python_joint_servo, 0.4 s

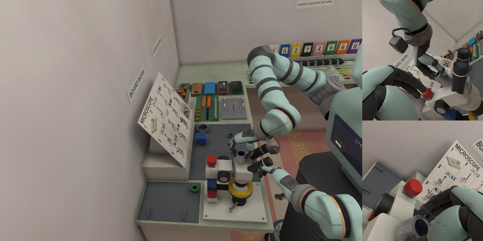R joints 127 39 -88 108 126 -120 163, 462 -17 1092, 5 -1 -100, 86 -51 5, 28, tips 12 18 104, 18 59 105, 3 60 105. L joints 51 78 -16 128 122 -55 8, 420 134 1124, 20 -43 -88, -36 81 -47, 54, tips 12 -6 105, 17 -73 105, 3 -73 105. Torso joints 222. Base. Camera 623 505 1681, 3 -79 -62, -99 5 -12
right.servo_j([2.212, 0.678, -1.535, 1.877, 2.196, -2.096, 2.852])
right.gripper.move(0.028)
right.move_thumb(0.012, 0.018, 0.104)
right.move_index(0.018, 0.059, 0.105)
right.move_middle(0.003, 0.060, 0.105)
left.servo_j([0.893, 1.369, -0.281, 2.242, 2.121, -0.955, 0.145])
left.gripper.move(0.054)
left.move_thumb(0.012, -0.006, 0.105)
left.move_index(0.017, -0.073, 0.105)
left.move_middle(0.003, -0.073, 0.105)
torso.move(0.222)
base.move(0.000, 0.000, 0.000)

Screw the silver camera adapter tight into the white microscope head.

right.servo_j([2.085, 0.737, -1.397, 1.954, 2.063, -2.092, 2.646])
right.gripper.move(0.031)
right.move_thumb(0.012, 0.017, 0.104)
right.move_index(0.018, 0.061, 0.105)
right.move_middle(0.003, 0.061, 0.106)
left.servo_j([0.895, 1.366, -0.285, 2.242, 2.117, -0.954, 0.147])
left.move_thumb(0.013, -0.006, 0.105)
left.move_middle(0.003, -0.072, 0.105)
